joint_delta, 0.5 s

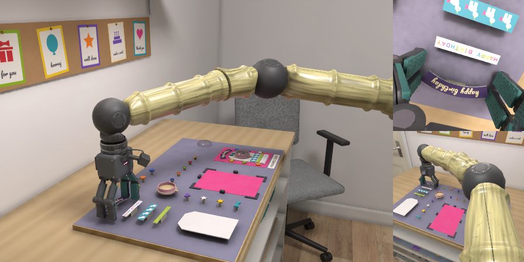R joints 100 -10 75 49 108 84 -123, 865 281 34, 0 0 -100, 2 100 0, 95. Torso joints 540. Camera 395 978 498, 33 -89 -31, -94 -35 -1

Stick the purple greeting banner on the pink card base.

R530527496549520502517498
